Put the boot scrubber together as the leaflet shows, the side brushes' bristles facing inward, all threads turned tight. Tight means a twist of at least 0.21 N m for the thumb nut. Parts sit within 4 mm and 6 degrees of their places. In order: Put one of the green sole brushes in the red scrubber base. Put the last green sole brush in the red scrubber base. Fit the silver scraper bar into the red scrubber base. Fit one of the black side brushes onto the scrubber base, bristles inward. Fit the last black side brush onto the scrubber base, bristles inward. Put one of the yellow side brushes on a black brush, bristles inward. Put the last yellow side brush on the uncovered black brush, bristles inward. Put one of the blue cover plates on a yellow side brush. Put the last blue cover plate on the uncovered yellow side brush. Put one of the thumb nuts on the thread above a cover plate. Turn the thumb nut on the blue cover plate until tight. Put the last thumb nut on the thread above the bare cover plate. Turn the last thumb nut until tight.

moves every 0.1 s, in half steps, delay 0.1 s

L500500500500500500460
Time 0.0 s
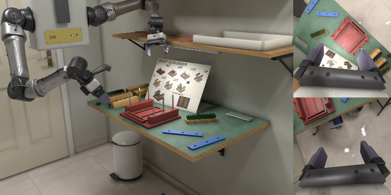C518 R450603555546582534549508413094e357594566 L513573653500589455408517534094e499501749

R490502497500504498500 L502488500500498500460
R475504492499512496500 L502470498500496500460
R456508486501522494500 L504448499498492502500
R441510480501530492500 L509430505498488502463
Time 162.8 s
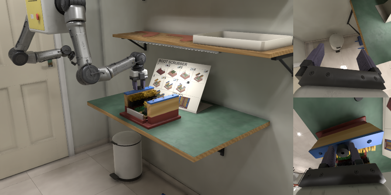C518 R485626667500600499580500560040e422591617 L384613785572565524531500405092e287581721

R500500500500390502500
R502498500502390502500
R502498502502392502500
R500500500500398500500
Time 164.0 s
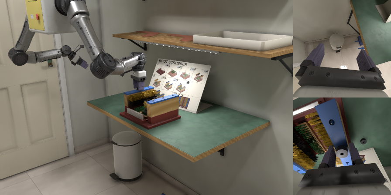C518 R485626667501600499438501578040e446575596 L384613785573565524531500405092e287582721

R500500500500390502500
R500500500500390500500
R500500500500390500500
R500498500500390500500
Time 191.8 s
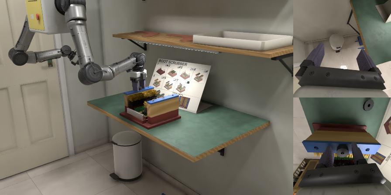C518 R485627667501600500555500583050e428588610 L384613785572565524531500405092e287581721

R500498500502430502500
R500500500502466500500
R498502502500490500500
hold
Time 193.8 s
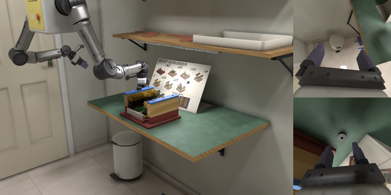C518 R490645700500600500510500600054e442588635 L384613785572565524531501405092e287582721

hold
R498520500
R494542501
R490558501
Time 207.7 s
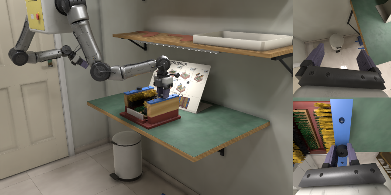C518 R520626625500600500568500426029e438588624 L384613785573565524531500405092e287581721

R498500500500566500500
hold
R496500501500504500500
hold
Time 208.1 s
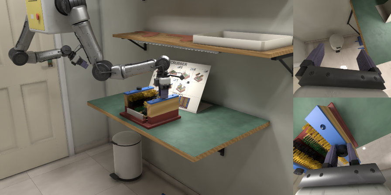C518 R520626624500600500525500403029e439589634 L384613785573565524531500405092e287581721

hold
R502500500500492500500
R502500500500456500500
R500500498500416500500
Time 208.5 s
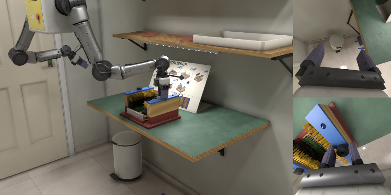C518 R519626625500600500525500403040e439589634 L384613785572565524531500405092e287581721

R500498498500396500500
R500500498500392500500
R500500500500392500500e499486425
R500500500502392500500
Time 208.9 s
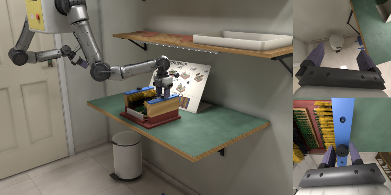C518 R520626624500600499582500443040e438588622 L384613785572565524531500405092e287581721

R500500500502392500500
R500500500502392500500
R500500500500392500500
R502500500500392500500
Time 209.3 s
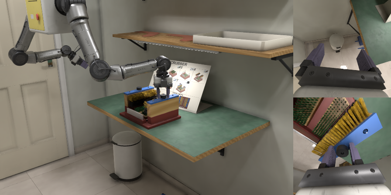C518 R519626625500600500598500518040e439584607 L384613785572565524531500405092e287582721

R500500500500392500500
R500498500502400500500
R500500498502436500500
R500500500
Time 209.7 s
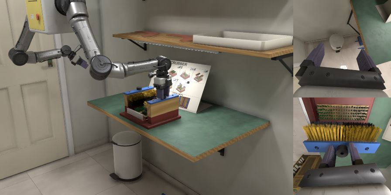C518 R519626625501600500564500577040e443577596 L384613785573565524531500405092e287582721

hold
hold
R502500500498456500500
R502500500498412500500
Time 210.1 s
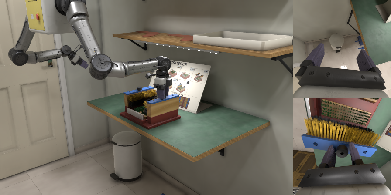C518 R519626625501600501548499588040e443576594 L383613785572565524531500405092e287582721

R502498498500394500500
R500498498500392500500
R498500500500392500500
R500500500500392502500
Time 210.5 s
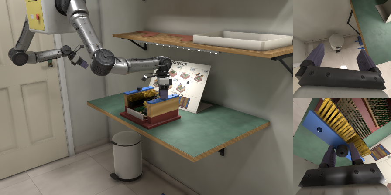C518 R520626624500600500490500599040e448568587 L384613785573565524531500405092e287582721

R500500500500392502500
R500498500500392500500
R500500500502392500500
R500500500502392500500
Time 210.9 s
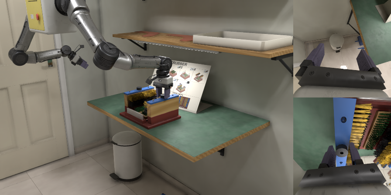C518 R519626625500600500416500554040e453560581 L384613785573565524531500405092e287582721

R500500500500392500500
R500498500500398500500
R500498500500436500500
R500500500
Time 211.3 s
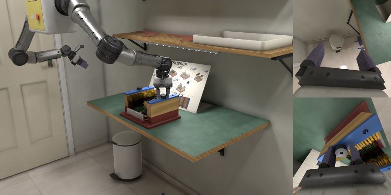C518 R519626625500600500402500480040e458552578 L384613785572565524531500405092e287582721

hold
R500500500500500500480
hold
hold
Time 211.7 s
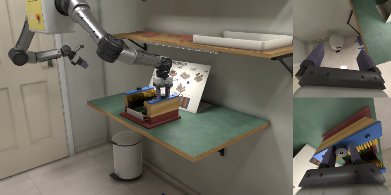C518 R519626625500600500405500470040e459551578 L384613785572565524531500405092e287582721

hold
hold
hold
R500502500500508500500
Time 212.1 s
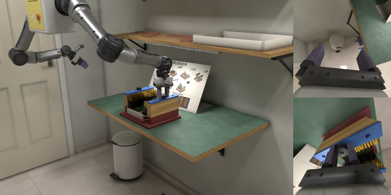C518 R520626625500600500405500470029e459551578 L384613785572565524531500405092e287582721

R500502500500544500500
R500502500500584500500
R498502500500604500500
R498502500500610500500e474538516
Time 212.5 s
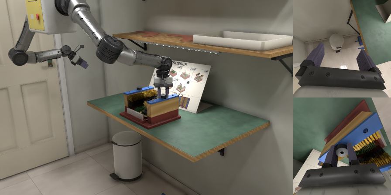C518 R520626625500600500400500500029e457554579 L384613785572565524531500405092e287582721

R498502500500610500500
R498502500500610500500
R498502500500610500500
R498502500500608500500
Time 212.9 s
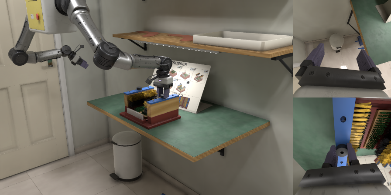C518 R520626625500600500423500564029e452561582 L384613785572565524531500405092e287581721

R498502500500608500500
R498502500500610500500
R498500500500610500500
R498500502500610500500
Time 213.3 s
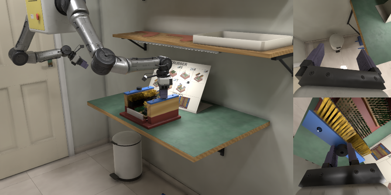C518 R520626624500600500501500600029e447569588 L384613785573565524531500405092e287581721

R498500502500610500500
R498500502500608500500
R498500502500608500500
R498500502500610500500
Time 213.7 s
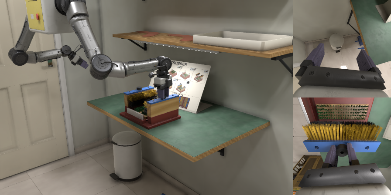C518 R520626624500600500572500569029e443577597 L384613785572565524531500405092e287581721

R498500502500610500500
R498500502500610500500
R498500502500610500500
R498500502500608500500
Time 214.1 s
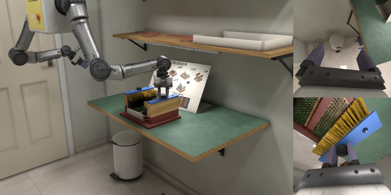C518 R520626624500600500600500507029e439584610 L384613785572565524531500405092e287581721

R500500502500608500500
R500500502500610500500
R500500502500610500500e502512570
R500500502500602500511
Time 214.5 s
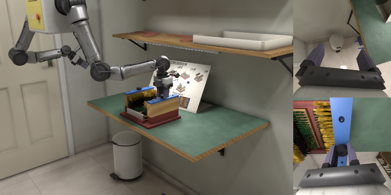C518 R520626624500600500575500434029e438589625 L384613785572565524531500405092e287581721

R500500502500566500500e506504556
hold
hold
hold
